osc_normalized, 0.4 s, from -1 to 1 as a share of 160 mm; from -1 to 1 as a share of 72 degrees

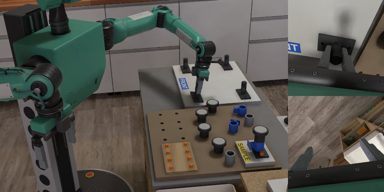R 424 -511 331, 0 0 -100, 0 100 0, 110. L 477 421 65, -13 -8 -99, 52 -85 0, 24. Base. Camera 1037 -1128 942, -42 77 -48, 89 46 -5

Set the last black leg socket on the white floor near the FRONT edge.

[-0.001, -0.002, -0.001, 0.000, 0.000, 0.000, -1.00, -0.009, 0.003, -0.005, 0.027, -0.049, -0.004, 0.75, 0.000, 0.000, 0.000]
